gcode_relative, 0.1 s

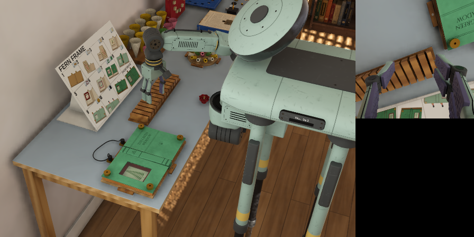R 573 -158 130, 0 0 -100, 37 93 0, 69. Base. Camera -61 1188 1220, 28 -72 -63, -93 -38 1

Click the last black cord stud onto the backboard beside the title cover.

M2
